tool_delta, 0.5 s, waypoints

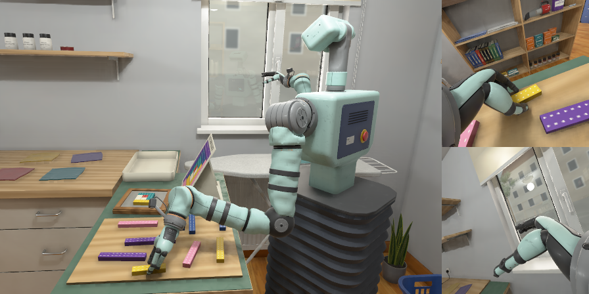R 222 52 1531, -97 19 14, 6 -38 92, 81, tips 13 -10 103, 18 89 104, 3 90 105. L -183 525 674, -49 87 -9, -18 0 98, 17, tips 13 -18 105, 13 -60 105, 5 -37 62. Base. Camera 551, 0 27 96, 100 -2 0

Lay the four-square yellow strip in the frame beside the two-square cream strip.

R500500501500500500500 L499500502501500500483t500491500i500510500m500500500 B500500500
